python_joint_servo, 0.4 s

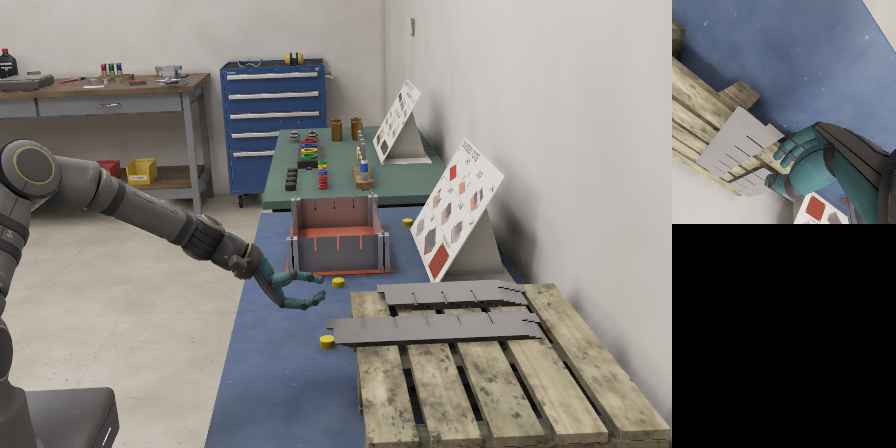R joints -90 47 -43 94 -43 22 -71, 484 380 950, 100 -1 2, 2 17 -99, 18, tips 13 24 105, 20 54 105, 5 55 106. Torso joints 531. Base. Camera 490 -741 1444, 3 95 -32, 100 -4 -3
arm.servo_j([-1.579, 0.829, -0.758, 1.632, -0.754, 0.382, -1.232])
arm.gripper.move(0.018)
arm.move_thumb(0.013, 0.024, 0.105)
arm.move_index(0.020, 0.054, 0.105)
arm.move_middle(0.005, 0.055, 0.106)
torso.move(0.531)
base.move(0.000, 0.000, 0.000)

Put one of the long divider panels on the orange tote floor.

arm.servo_j([-1.653, 0.830, -0.805, 1.671, -0.622, 0.482, -1.446])
arm.move_thumb(0.013, 0.025, 0.105)
arm.move_index(0.020, 0.053, 0.105)
